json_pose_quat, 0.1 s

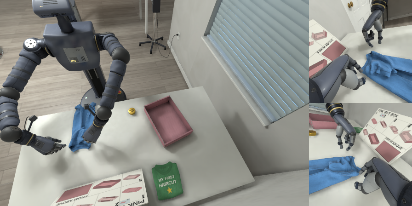R 658 -128 843, -21 28 -94, 73 68 4, 15, tips 15 26 125, 15 68 125, 6 43 75, -10 40 66, -22 39 60. L 657 35 845, -14 -20 -97, -72 70 -5, 7, tips 15 -31 124, 15 -63 125, 6 -43 74, -10 -40 66, -21 -39 59. Base. Camera 1004 294 1677, -50 17 -85, 24 97 5
{"right": {"position": [0.658, -0.128, 0.843], "rotation": [0.157, -0.389, -0.903, -0.088], "gripper": 0.015, "thumb": [0.015, 0.026, 0.125], "index": [0.015, 0.068, 0.125], "middle": [0.006, 0.043, 0.075], "ring": [-0.010, 0.040, 0.066], "little": [-0.022, 0.039, 0.060]}, "left": {"position": [0.657, 0.035, 0.845], "rotation": [0.104, 0.384, -0.915, 0.068], "gripper": 0.007, "thumb": [0.015, -0.031, 0.124], "index": [0.015, -0.063, 0.125], "middle": [0.006, -0.043, 0.074], "ring": [-0.010, -0.040, 0.066], "little": [-0.021, -0.039, 0.059]}, "base": [0.000, 0.000, 0.000]}

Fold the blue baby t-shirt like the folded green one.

{"right": {"position": [0.660, -0.124, 0.840], "rotation": [0.150, -0.374, -0.911, -0.083], "thumb": [0.015, 0.025, 0.124], "index": [0.014, 0.068, 0.125], "little": [-0.021, 0.039, 0.060]}, "left": {"position": [0.657, 0.032, 0.842], "rotation": [0.120, 0.438, -0.886, 0.090], "gripper": 0.009, "thumb": [0.015, -0.029, 0.124], "index": [0.015, -0.064, 0.125], "middle": [0.007, -0.043, 0.074], "little": [-0.021, -0.039, 0.060]}}
